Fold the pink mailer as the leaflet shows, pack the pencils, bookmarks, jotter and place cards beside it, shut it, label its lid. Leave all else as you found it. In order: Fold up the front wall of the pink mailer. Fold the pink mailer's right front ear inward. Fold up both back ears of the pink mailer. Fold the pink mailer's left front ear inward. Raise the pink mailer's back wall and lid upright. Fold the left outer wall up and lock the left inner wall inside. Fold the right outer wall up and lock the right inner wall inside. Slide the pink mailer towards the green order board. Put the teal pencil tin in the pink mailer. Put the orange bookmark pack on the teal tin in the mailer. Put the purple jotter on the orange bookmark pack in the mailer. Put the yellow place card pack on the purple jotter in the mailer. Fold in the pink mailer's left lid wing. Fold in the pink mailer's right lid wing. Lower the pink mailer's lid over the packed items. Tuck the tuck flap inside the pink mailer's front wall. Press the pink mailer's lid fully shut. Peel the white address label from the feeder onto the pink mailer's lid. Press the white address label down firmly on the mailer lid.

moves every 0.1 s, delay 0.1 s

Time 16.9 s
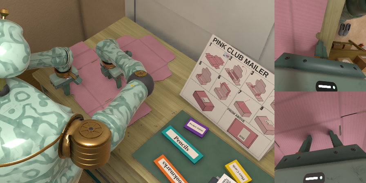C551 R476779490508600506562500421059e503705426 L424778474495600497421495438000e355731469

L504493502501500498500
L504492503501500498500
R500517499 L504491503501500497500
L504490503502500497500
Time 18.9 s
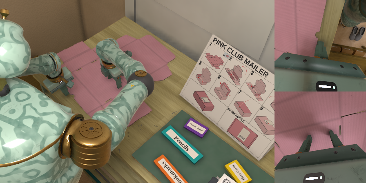C551 R476779490508600506562500421059e503705426 L425777474516598513423520439000e344737463

L506487506503500495500
L509484508502500497500
L512484511
L515485514
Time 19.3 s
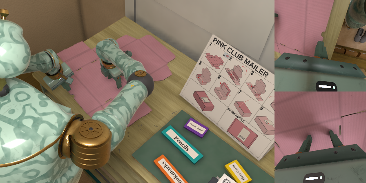C551 R476779490508600506562500421059e503705426 L428770477520597516424526440000e347735465

L517487515498500501500
L521490518495500499500
L523492521494500496500
L521496521493500494500
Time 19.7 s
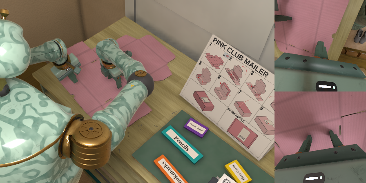C551 R476779490508600506562500421059e503705426 L437765484522597511425524439000e355731469

L518501520493500494500e513503498
L515507518493500494500
L513510516494500495500
L510511514495500496500
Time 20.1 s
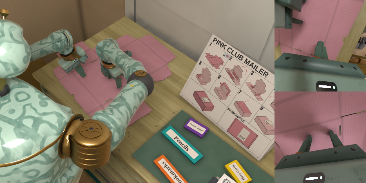C551 R476779490508600506562500421059e503705426 L444767491530595500426523437000e361732469

L507512512495500496500
L505511509496500497500
L504509506498500498500
L503505504
